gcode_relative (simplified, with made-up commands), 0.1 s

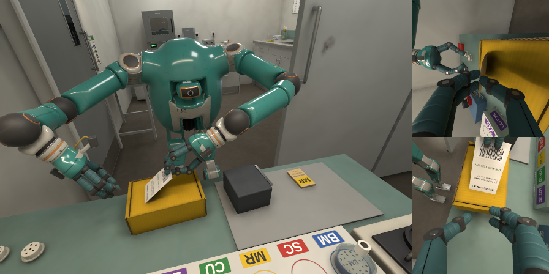R 566 -284 136, -3 54 -84, 96 26 13, 30, tips 0 -25 146, 12 23 146, -12 23 147. L 556 -120 145, 6 -87 -49, -3 49 -87, 0, tips 0 6 145, 12 -7 146, -12 -7 146. Base. Camera 1003 -90 504, -85 15 -51, 21 98 -5

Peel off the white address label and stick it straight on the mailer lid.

T1 G91 G1 X0.0 Y0.0 Z0.0 A0.0 B0.0 C0.0 S30.9
T2 G91 G1 X0.1 Y4.6 Z-7.3
